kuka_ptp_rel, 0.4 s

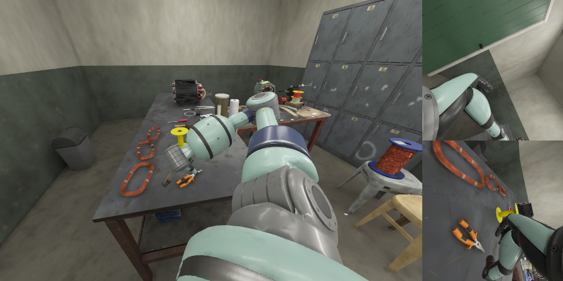R joints -48 101 28 138 -142 98 -105, 369 -469 77, -26 -51 -82, 90 -44 0, 31, tips 16 15 107, 16 78 108, 6 44 74, -10 40 66. L joints 12 15 -13 146 22 -55 107, 469 66 294, 37 -91 17, -93 -36 10, 96, tips 15 12 123, 21 -106 124, 4 -106 125, -13 -107 122. Torso joints 293. Camera 87 -81 502, 38 -77 -51, -90 -44 1

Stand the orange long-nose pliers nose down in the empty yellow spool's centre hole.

R: PTP_REL {A1 -2.11, A2 10.18, A3 -8.74, A4 -2.68, A5 -3.73, A6 -10.15, A7 8.79}
R: GRIP(31.0)
L: PTP_REL {A1 0.18, A2 -0.07, A3 -0.03, A4 0.10, A5 -0.05, A6 -0.26, A7 0.07}
SET_torso({t1 -0.9})
